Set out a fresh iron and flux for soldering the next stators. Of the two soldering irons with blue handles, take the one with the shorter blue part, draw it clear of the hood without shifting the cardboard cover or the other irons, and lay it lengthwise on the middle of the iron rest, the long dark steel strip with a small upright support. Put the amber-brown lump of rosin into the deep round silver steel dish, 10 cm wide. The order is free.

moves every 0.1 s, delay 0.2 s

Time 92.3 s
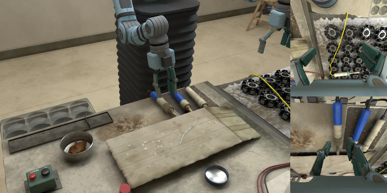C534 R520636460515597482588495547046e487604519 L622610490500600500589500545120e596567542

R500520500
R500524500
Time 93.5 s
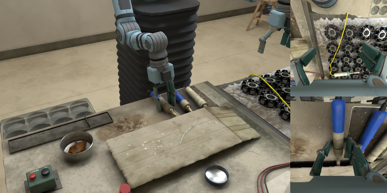C534 R520650460516597482588495547046e485607523 L622610490500600500589500545120e596567542

hold
hold
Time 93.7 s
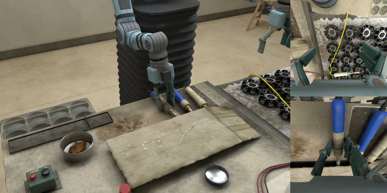C534 R520650460516597482588495547037e485607523 L622610490500600500589500545120e596567542

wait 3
R496499508
R491498517
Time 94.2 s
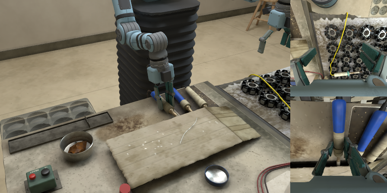C534 R520650460516597482588495547030e485607523 L622610490500600500589500545120e596567542

R486498525
R484499530
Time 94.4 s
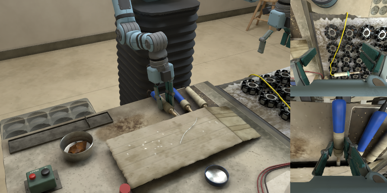C534 R520650461516597482588495547030e484608524 L622610490500600500589500545120e596567542

R483500533
R484499531
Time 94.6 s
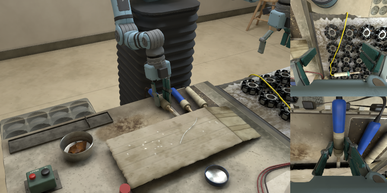C534 R517649466516597481588495547030e482610528 L622610490500600500589500545120e596567542

R486499526
R490500519
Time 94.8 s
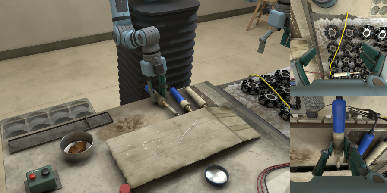C534 R513649472516597481588495547030e478613534 L622610490500600500589500545120e596566542

R494501511
R498500503
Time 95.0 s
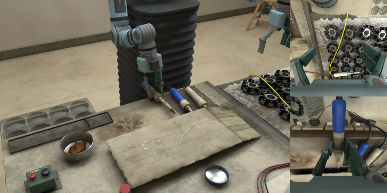C534 R510649478516597481588495547030e475615539 L622610491500600500589500545120e596566542

hold
hold
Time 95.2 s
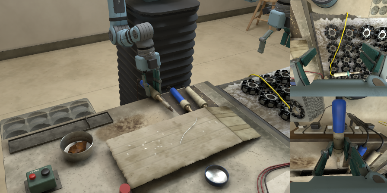C534 R509649481516597481588495547030e474615541 L622610491500600500589500545120e596567542

hold
hold
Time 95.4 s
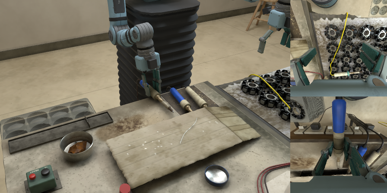C534 R509649481516597482588495547030e474615541 L622610490500600500589500545120e596567542

hold
hold
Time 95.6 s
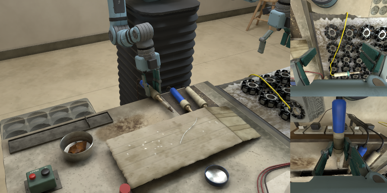C534 R509649481516597482588495547030e474615541 L622610490500600500589500545120e596567542

hold
hold
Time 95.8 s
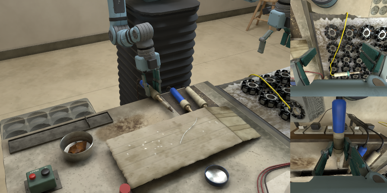C534 R509649481516597482588495547030e474615541 L622610490500600500589500545120e596567542

hold
hold
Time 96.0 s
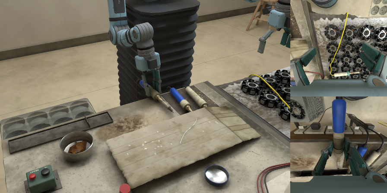C534 R509649481516597482588495547030e474615541 L622610490500600500589500545120e596567542

R500488500497500498500
R499477499493501496500
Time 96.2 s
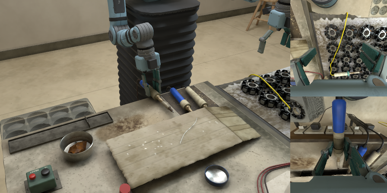C534 R509649481516597482588495547030e474615541 L622610490500600500589500545120e596567542

R492474494493506495500
R483476487494511495500
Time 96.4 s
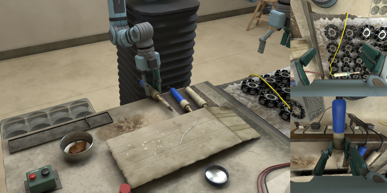C534 R509648481517597480588495547030e473615541 L622610490500600500589500545120e596567542

R475485482498515497500
R472494479501518498500
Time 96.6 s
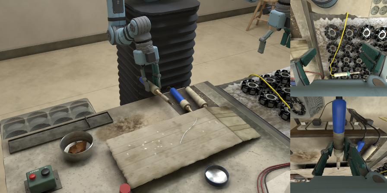C534 R508642480519595474589494545030e471616541 L622610490500600500589500545120e596567542

R470499478503519498500
R470500478503520498500
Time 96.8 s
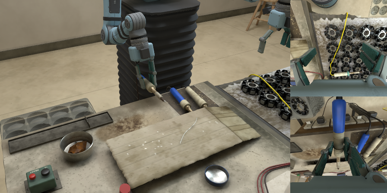C534 R503638476519593470593492535030e464614538 L622610491500600500589500545120e596567542

R469500479502520498500
R470499478502520499500
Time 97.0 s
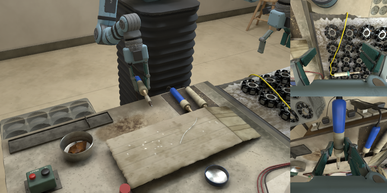C534 R497638471516594470597490521030e457612533 L622610490500600500589500545120e596567542

R469499478502519499500
R470499479502519499500
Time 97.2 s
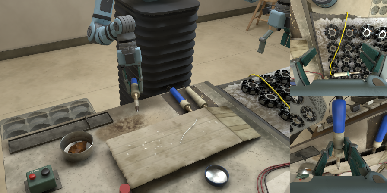C534 R490639467514594470599488507030e451609529 L622610490500600500589500545120e596567542

R470499480502519498500
R470499479503520498500
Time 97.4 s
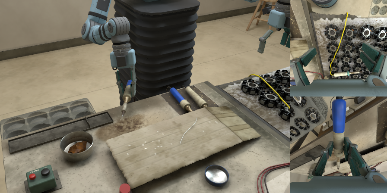C534 R485639463511595470599487496030e447606526 L622610490500600500589500545120e596567542

R470499479503520499500
R470499479502519499500
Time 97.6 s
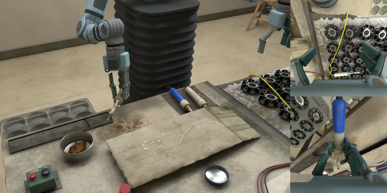C534 R477639458507595471597486478030e443603523 L622610490500600500589500545120e596567543

R470499479502519499500
R470499479502519499500
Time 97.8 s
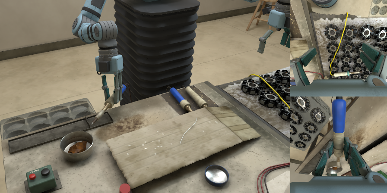C534 R471639453505596473592485464030e441600520 L622610490500600500589500545120e596567542

R471499479502519499500
R472499479502519499500
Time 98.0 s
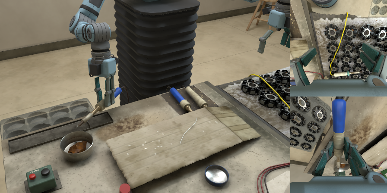C534 R465639448502597474586485451030e439597517 L622610490500600500589500545120e596567542

R471499479502519499500
R470499479502519499500
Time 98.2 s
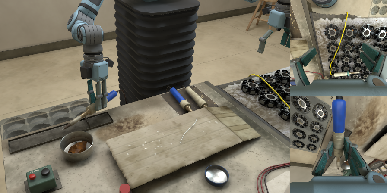C534 R458639444500597476578485439030e439594513 L622610490500600500589500545120e596567543

R471499480502519499500
R474499481502518500500
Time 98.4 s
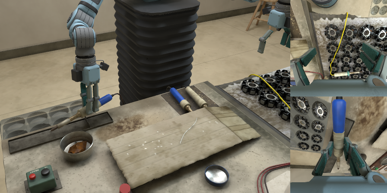C534 R452639439498598479568486428030e440591510 L622610490500600500589500545120e596567543

R480499485501513500500
R487499490501509500500
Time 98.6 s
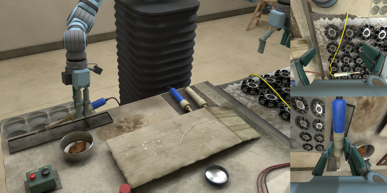C534 R447639436497598481560486421030e441587505 L622610490500600500589500545120e596567543

R494499495
R499499498
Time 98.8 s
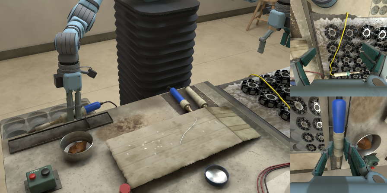C534 R441639431496599483548487413030e444584501 L622610490500600500589500545120e596567543

R501499500499500501500
hold
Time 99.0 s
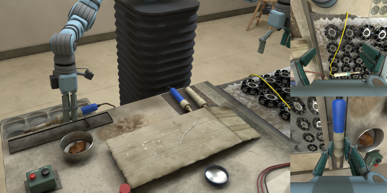C534 R439639430495599484544488411030e445582499 L622610490500600500589500545120e596567542

hold
hold
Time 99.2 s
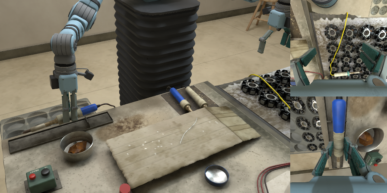C534 R439639430494598484544488411030e445582500 L622610490500600500589500545120e596567542

hold
hold
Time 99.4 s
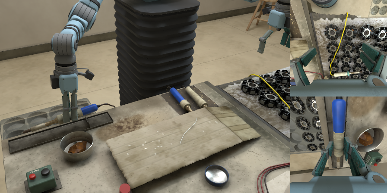C534 R439639430494598483544488411030e445582500 L622610490500600500589500545120e596567542

hold
hold
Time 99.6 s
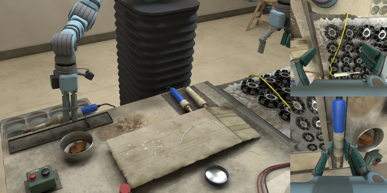C534 R439639430494598484544488411030e445582500 L622610490500600500589500545120e596567542

hold
hold
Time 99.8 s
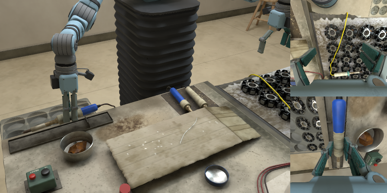C534 R439639430494598484544488411030e445582500 L622610490500600500589500545120e596567542

hold
hold
